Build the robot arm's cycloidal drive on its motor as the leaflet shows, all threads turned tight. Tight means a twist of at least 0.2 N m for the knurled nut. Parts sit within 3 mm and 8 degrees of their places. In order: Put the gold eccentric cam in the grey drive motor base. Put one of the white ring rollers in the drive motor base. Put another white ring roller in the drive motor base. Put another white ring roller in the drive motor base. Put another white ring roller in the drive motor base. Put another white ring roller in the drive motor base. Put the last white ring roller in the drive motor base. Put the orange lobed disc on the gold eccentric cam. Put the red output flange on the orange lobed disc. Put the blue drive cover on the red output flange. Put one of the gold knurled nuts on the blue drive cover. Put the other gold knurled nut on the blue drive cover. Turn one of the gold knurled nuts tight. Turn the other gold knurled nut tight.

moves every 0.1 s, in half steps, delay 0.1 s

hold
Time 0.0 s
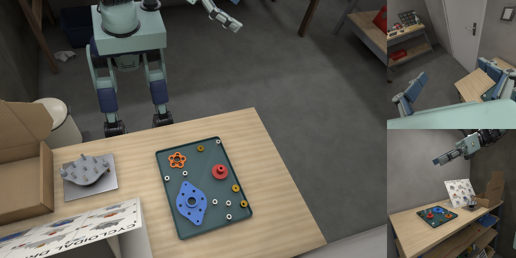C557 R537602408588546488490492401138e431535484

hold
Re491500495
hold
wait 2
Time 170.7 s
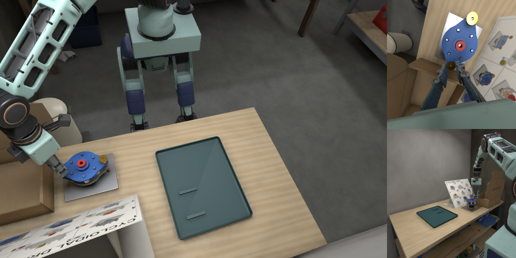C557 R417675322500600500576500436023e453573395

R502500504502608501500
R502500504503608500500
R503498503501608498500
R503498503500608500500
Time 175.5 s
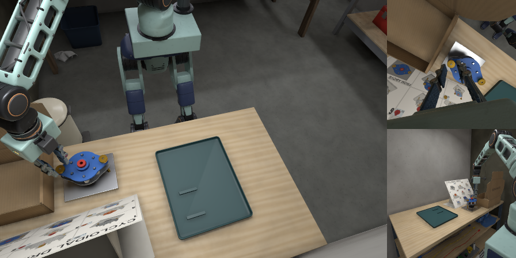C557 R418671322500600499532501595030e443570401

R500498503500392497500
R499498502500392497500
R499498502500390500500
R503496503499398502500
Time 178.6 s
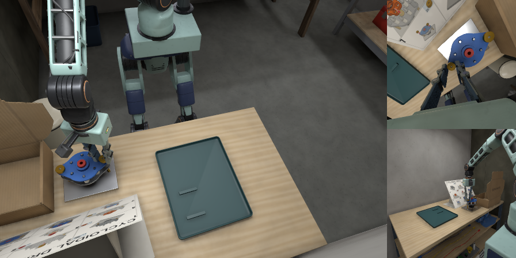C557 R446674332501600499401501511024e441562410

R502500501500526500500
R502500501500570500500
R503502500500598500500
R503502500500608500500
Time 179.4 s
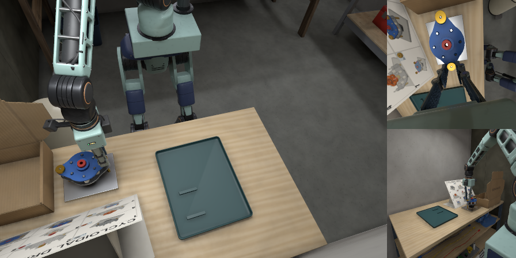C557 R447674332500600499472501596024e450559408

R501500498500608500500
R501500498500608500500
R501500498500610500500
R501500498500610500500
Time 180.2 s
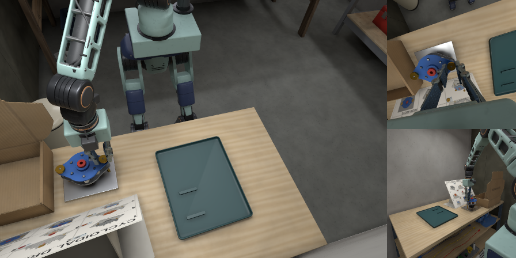C557 R446674331500600499598500520024e463559405

R498500499500610500500
R498500499500610500500
R498500499500608500500
R497500500500608500500
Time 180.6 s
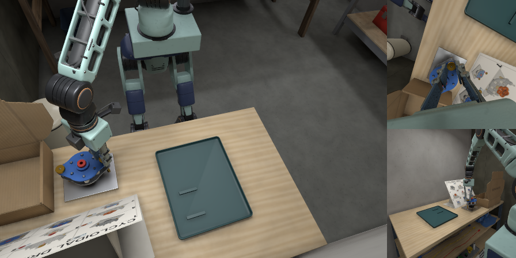C557 R446674331500600500580500440024e469559404

R497500500500610500500
R499500502500610500500
R499500502502610501500
R499500502502610501500
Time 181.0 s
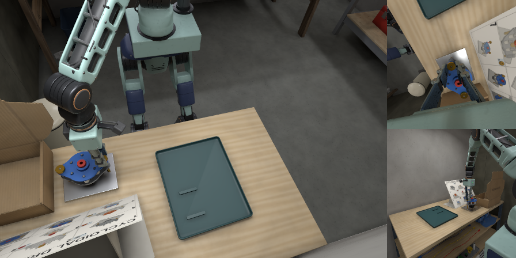C557 R446674332501600500510500401024e475561402

R499500502502610501500
R500500503502608501500
R500500503502610501500
R500500503502610501500
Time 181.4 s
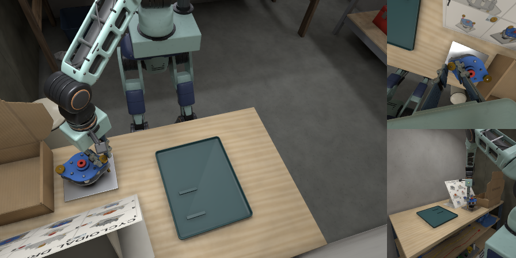C557 R446674332501600499433500425024e482563401

R502500501502608501500
R502500501502610501500
R502500501502610501500
R502500501502608501500
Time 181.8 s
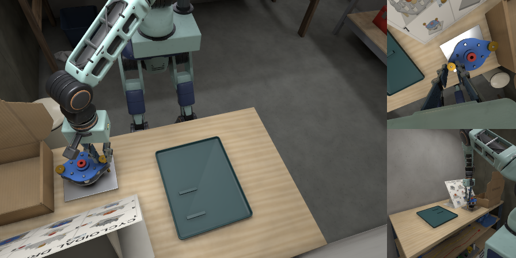C557 R446675332500600499400500499024e489566399

R502500501502584501500
R502500501500540500500
R502500501500510500500
hold
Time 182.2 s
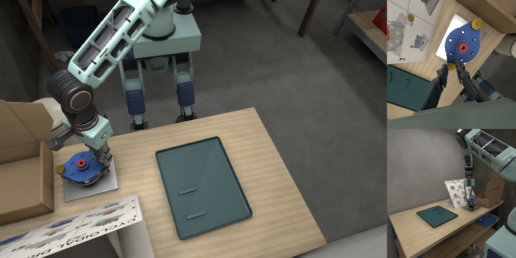C557 R446675332500600499411501546024e494569398

hold
R502500501500500500510
R502500501500500500507
hold
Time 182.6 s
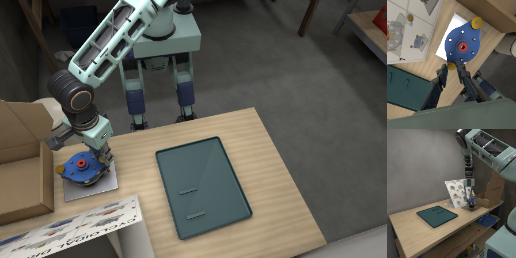C557 R446675332500600499412500547031e494569398

hold
R498500499500476500500
R499500502502434501500
R499500502500404500500
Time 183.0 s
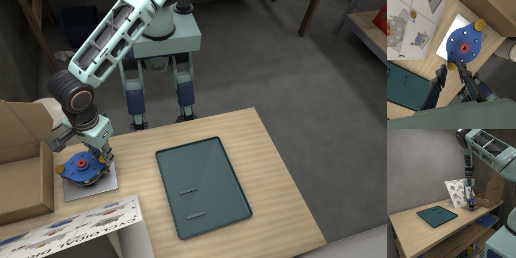C557 R446675332500600499406500534031e493569398

R498500499500396500500
R497500500500398500500
R498500499500396500500
R497500500501396498500
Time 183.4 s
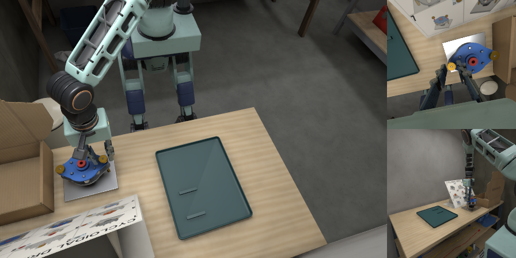C557 R446675332500600500409500458031e487565400

R498498499500396497500
R498500499498396499500
R500500500500398500500
R501500498500396500500
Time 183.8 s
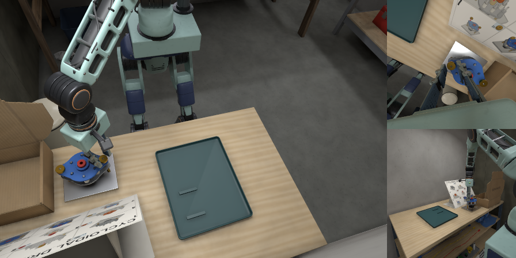C557 R445675332500600500466500406031e480562401

R500500497500396500500
R500500497500396500500
R501500498498396499500
R501500498498398499500
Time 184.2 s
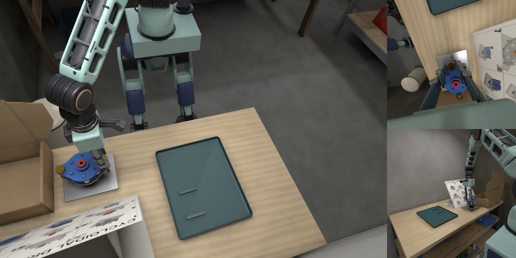C557 R446675331500600500543500410031e474561402

R500500500500398500500
R501500498500396500500
R501498498500396500500
R500498500500396500500
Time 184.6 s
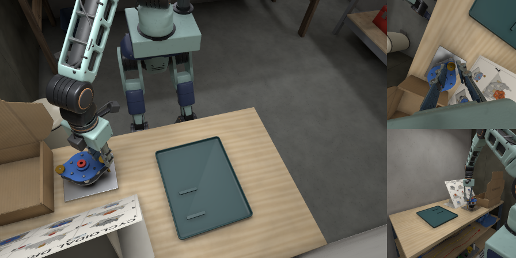C557 R446675331500600500594500466031e468559404

R503500500501396498500
R502502501501398498500
R502502501500398500500
R502500501500396500500
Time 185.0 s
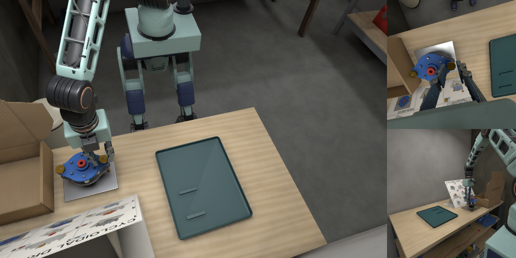C557 R446674331500600500590500543031e461559405

R502500501500396500500
R502500501500398500500
R502500501498398499500
R500500503500396497500
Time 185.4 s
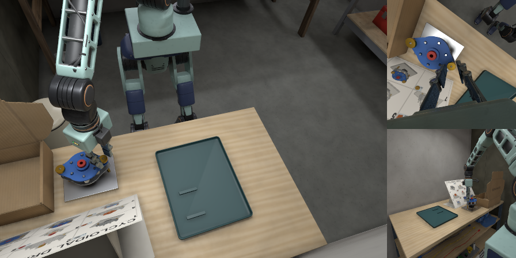C557 R447674331500600499534501594031e456559407

R500502503501396498500
R500500500500396500500
R500500500500396500500
R499500502498398499500
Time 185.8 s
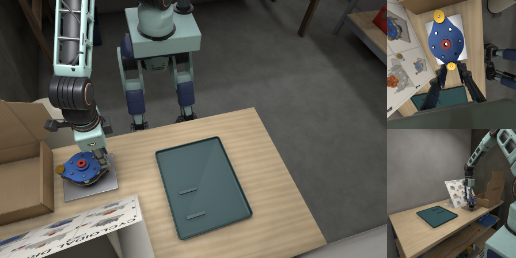C557 R447674332501600499456501590031e449560408

R499500502498396499500
R499500502500396500500
R499500502500396500500
R497500500500420500500
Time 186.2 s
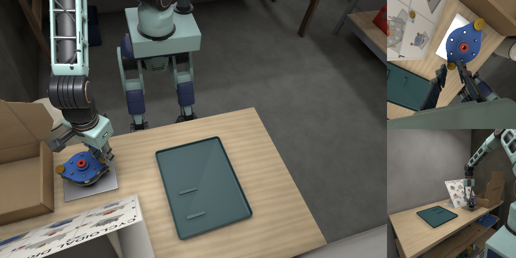C557 R447674332501600499405501532031e442561410

R498500499500462500500
R501500498
hold
hold
R500500500500500500469
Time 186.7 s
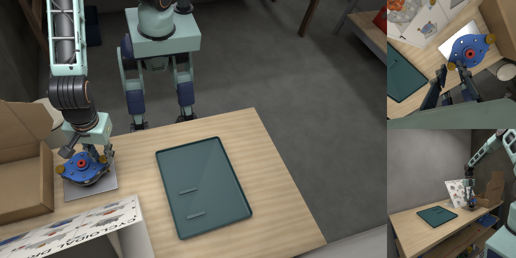C557 R447674332501600499400501506031e439562410

hold
hold
hold
hold
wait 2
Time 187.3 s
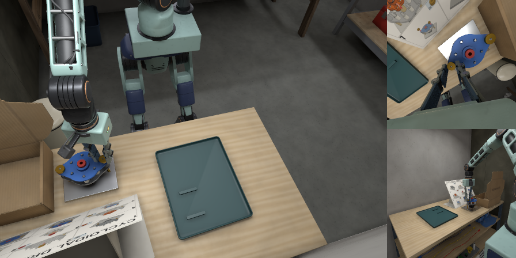C557 R446674332501600499400501506024e439562410

hold
R500500500500526500500
R502500501500570500500
R503502500500600500500
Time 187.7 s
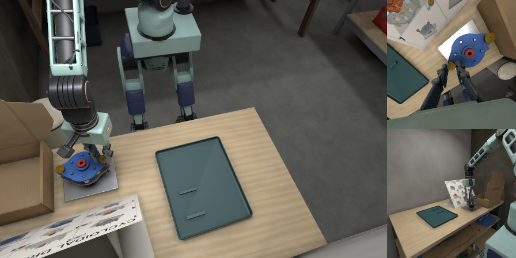C557 R447674332501600499401501513023e440562410

R503502500500608500500
R503502500500610500500
R503502500500608500500
R501500498502610501500
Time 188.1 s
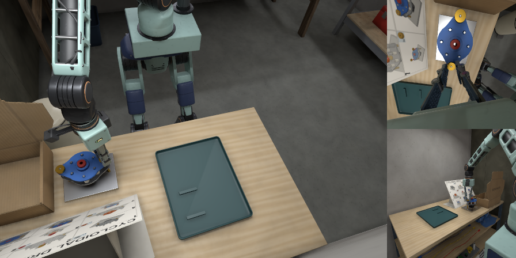C557 R447674332501600499440502580023e446560409

R501500498502610501500
R501500498500610500500
R500500500500608500500
R498500499502608501500
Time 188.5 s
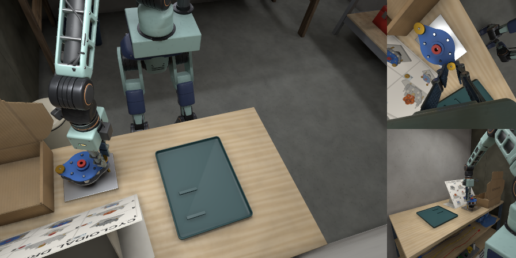C557 R447674331500600499518501598023e453559408

R498500499502608501500
R498500499500610500500
R498500499500610500500
R500500500500610500500
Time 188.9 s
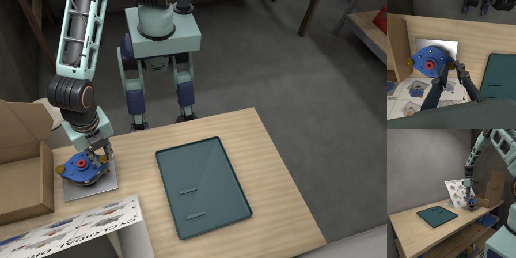C557 R447674331500600499585500553023e460559406

R499500502502608501500
R499500502502608501500
R499500502500608500500
R499500502500610500500
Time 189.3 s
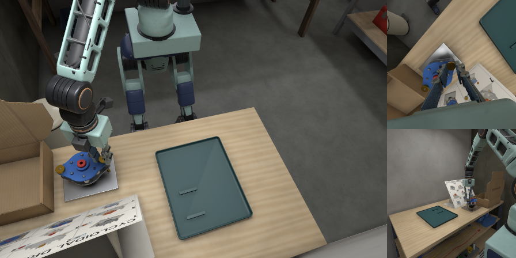C557 R446675331500600500596500474023e466559404

R499500502502610501500
R500500503502610501500
R500500503502610501500
R500500503502608501500
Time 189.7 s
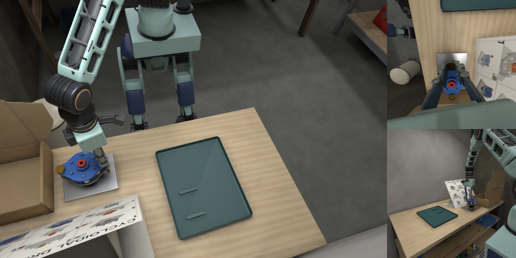C557 R446675331501600500544500410023e473560403

R500500503502608501500
R502500501502610501500
R502500501502610501500
R502500501500610500500
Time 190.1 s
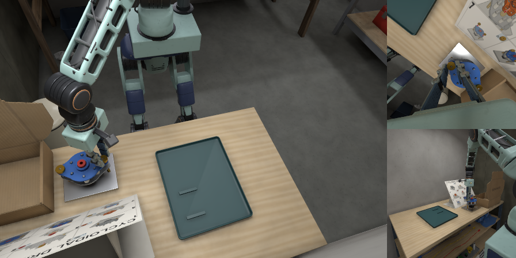C557 R445675332501600500464500407023e479562401

R502500501500610500500
R502500501502610501500
R503500500502608501500
R503500500502610501500
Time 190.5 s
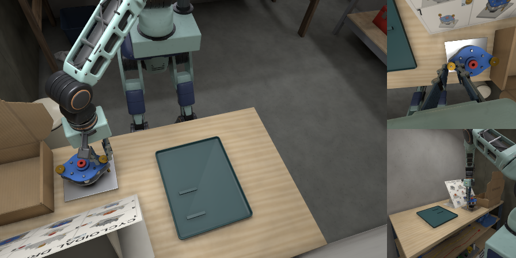C557 R446675332501600499407500463023e486565400

R503500500500610500500
R501500498500584500500
R501500498500540500500
hold
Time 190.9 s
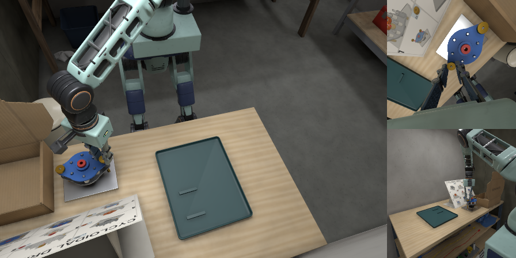C557 R446675332500600499407500538023e492569398

hold
R500500500500500500510
R500500500500500500508
hold
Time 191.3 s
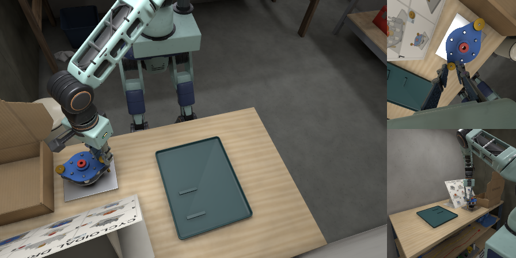C557 R446675332500600499409500542025e493569398

hold
R500500500500492500500
R500500500500456500500
R497500500500418500500
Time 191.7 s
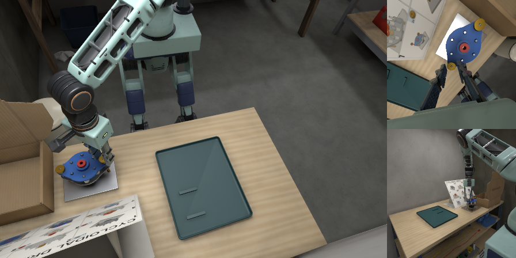C557 R446675332500600499408500540031e492569398

R497498500500400500500
R499500502500396500500
R500500500500396500500
R497500500500398500500
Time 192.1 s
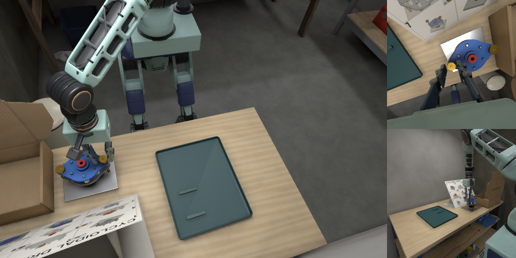C557 R446675332500600500404500471031e487565400

R498500499498398499500
R498500499498396499500
R500500500500396500500
R500498497500398500500
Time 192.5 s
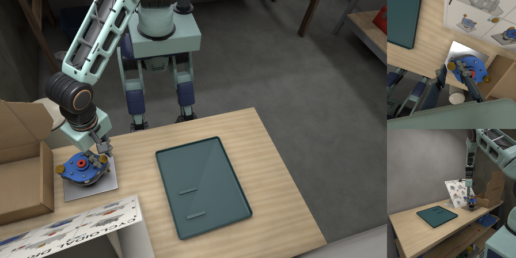C557 R446675332500600500452500412031e480562401

R500500497501398498500
R498500499501398498500
R501500498500398500500
R501500498498396499500
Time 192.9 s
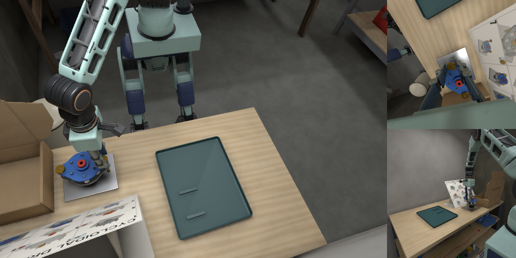C557 R445675332500600501528500404031e473561402

R501500498498396499500
R500500500500396500500
R503500500500398500500
R501500498500398500500
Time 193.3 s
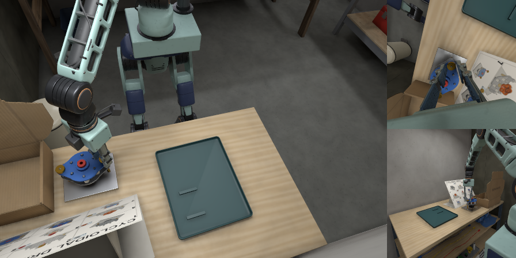C557 R446675331500600500588500452031e467559404

R500500500500398500500
R502500501500398500500
R503500500500396500500
R502500501501396498500
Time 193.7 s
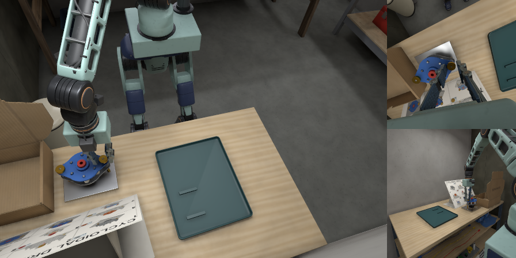C557 R446675331500600500596500527031e462559405

R502500501501398498500
R502500501498398499500
R502500501498396499500
R500500503500398500500
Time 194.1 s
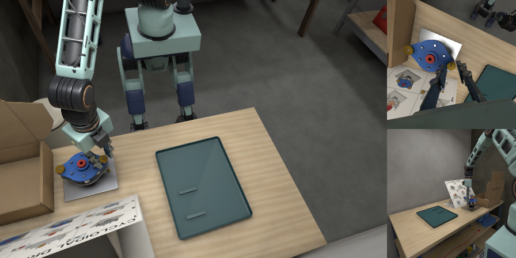C557 R447674331500600499549501587031e455559407

R500502503500396500500
R500502503500398500500
R499500502500396500500
R500500500500398500500
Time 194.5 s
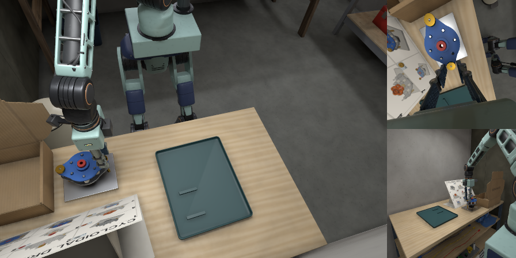C557 R447675332500600499472501596031e449559408

R500500500498398499500
R499500502500396497500
R497500500500396500500
R497500500500404500500e465514504
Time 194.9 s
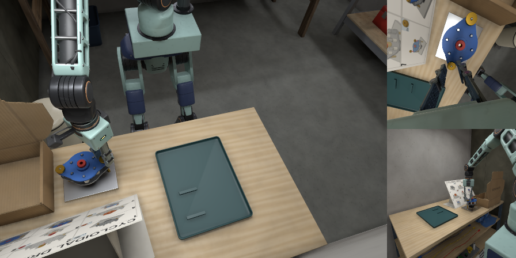C557 R447674332501600499413502549031e442561410

R500500500500442500500
R498500499500480500500
hold
hold
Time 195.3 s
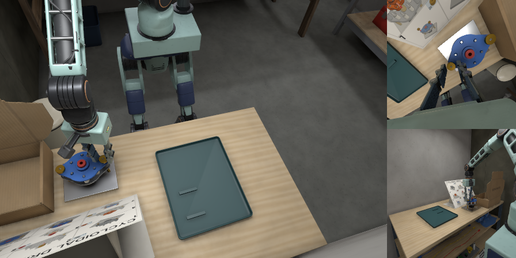C557 R446674332501600499400501505031e437563410

R500500500500500500469
hold
hold
hold
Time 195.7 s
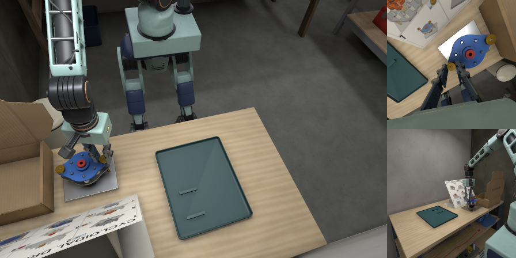C557 R446674332501600499400501505024e438563410

hold
hold
R502500501500508500500
R502500501500548500500
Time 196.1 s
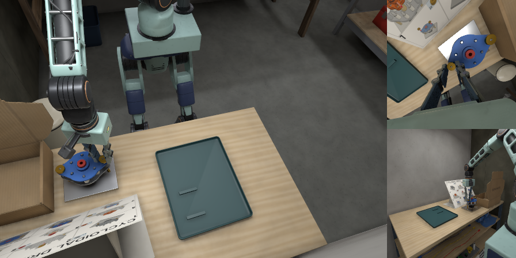C557 R446674332501600499400501505023e438563410

R503500500500588500500
R503500500500606500500
R503500500500608500500
R503500500500610500500
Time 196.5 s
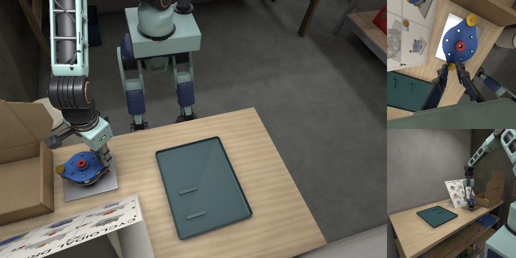C557 R447674332501600499423501564023e442561409

R503500500500610500500
R503500500500608500500
R501500498500610500500
R501500498500610500500
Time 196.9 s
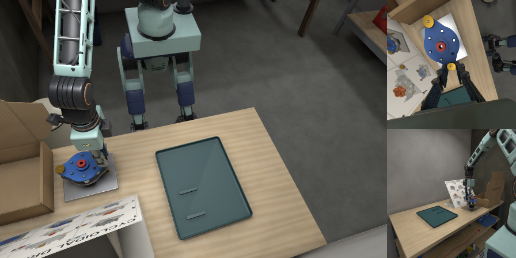C557 R447675332501600499496501600023e449559408

R501500498502610501500
R501500498502610501500
R501500498500608500500
R500500500500608500500
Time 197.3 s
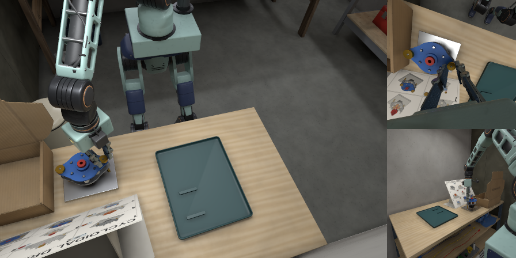C557 R447675331500600499571500570023e456559406

R500500500500610500500
R498500499500608500500
R500500500500610500500
R500500500500610500500
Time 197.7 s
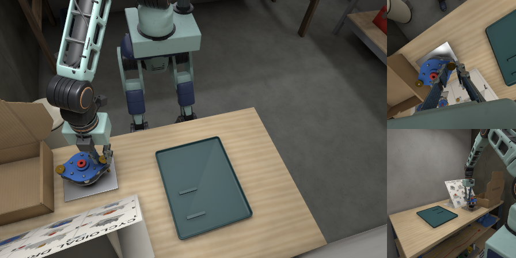C557 R446675331500600499600500495023e463559405

R500500500500608500500
R499500502502610501500
R499500502502610501500
R499500502500608500500
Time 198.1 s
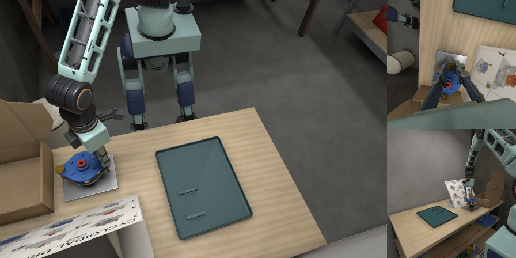C557 R446675331500600500563500423023e469560403

R499500502500610500500
R499500502502610501500
R500500503502610501500
R502500501502608501500
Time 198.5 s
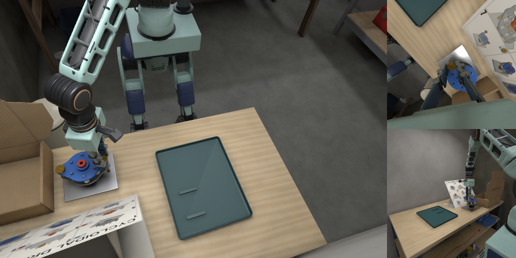C557 R446675332501600500486500401023e475561402

R502500501502610501500
R502500501500610500500
R502500501500608500500
R502498501502608501500
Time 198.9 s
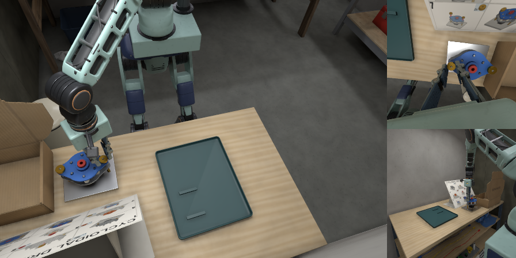C557 R446675332501600499417500444023e482563401

R502498501502610501500
R503498500502608501500
R503498500500602500500
R503498500500564500500
